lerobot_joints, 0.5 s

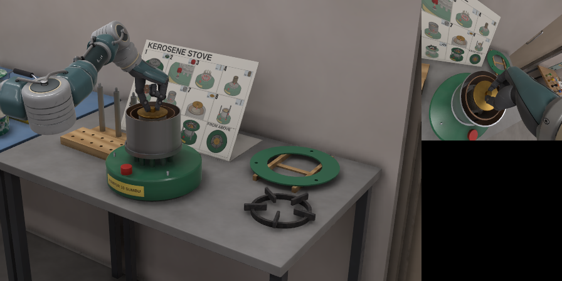R joints 66 86 -56 110 61 -78 56, 496 -440 217, 1 0 -100, 85 -52 1, 3, tips 15 33 124, 16 59 126, 7 45 63, -10 43 56, -22 42 51. Torso joints 619. Base. Camera -745 -1508 840, 75 53 -40, 58 -81 1
{"j1.pos": 66.3, "j2.pos": 86.4, "j3.pos": -56.2, "j4.pos": 110.2, "j5.pos": 61.4, "j6.pos": -77.9, "j7.pos": 55.9, "grip.pos": 4, "thumb_x.pos": 15.3, "thumb_y.pos": 33.5, "thumb_z.pos": 124.4, "index_x.pos": 15.6, "index_y.pos": 58.9, "index_z.pos": 126.0, "middle_x.pos": 6.6, "middle_y.pos": 45.0, "middle_z.pos": 63.0, "ring_x.pos": -10.0, "ring_y.pos": 43.1, "ring_z.pos": 55.8, "little_x.pos": -22.0, "little_y.pos": 42.1, "little_z.pos": 51.1, "t1.pos": 618.7, "forward.pos": 0.0, "left.pos": 0.0, "turn_left.pos": 0.0}

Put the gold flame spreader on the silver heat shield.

{"j1.pos": 65.7, "j2.pos": 86.6, "j3.pos": -56.5, "j4.pos": 110.4, "j5.pos": 61.0, "j6.pos": -77.0, "j7.pos": 56.4, "grip.pos": 0, "thumb_x.pos": 16.2, "thumb_y.pos": 43.6, "thumb_z.pos": 121.7, "index_x.pos": 17.0, "index_y.pos": 49.0, "index_z.pos": 123.0, "middle_x.pos": 6.5, "middle_y.pos": 45.0, "middle_z.pos": 63.0, "ring_x.pos": -10.2, "ring_y.pos": 43.4, "ring_z.pos": 55.5, "little_x.pos": -21.7, "little_y.pos": 42.2, "little_z.pos": 51.2, "t1.pos": 618.6, "forward.pos": 0.0, "left.pos": 0.0, "turn_left.pos": 0.0}
